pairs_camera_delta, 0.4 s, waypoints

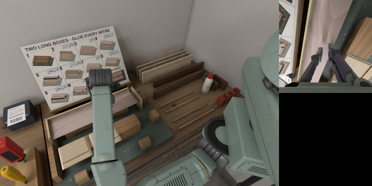R -160 71 712, -15 47 87, 72 66 -23, 17. Base. Camera 693, -1 -70 -71

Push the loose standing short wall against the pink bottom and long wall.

position x=+66 y=-50 z=+33 rotation rx=-3.5 ry=-14.6 rz=-31.7 | base forward=+0 left=+0 turn_left=+0.0
